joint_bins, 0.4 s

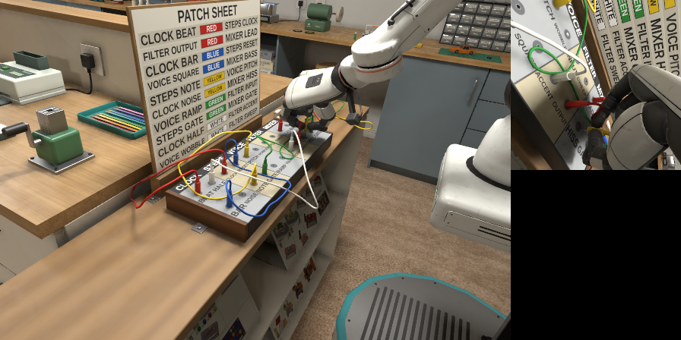R joints -23 4 140 -102 40 71, 523 30 63, 10 -55 -83, 99 17 1, 0, tips 24 52 155, 26 77 158, 10 64 89, -15 61 81, -32 59 73. Torso joints 459. Base. Camera 245 830 421, 40 -76 -51, -87 -50 6

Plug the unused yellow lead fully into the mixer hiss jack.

126 127 127 131 129 126 0 128 131 126 129 124 126 128 128 128 128 128 128 128 128 128 128 128 128 128
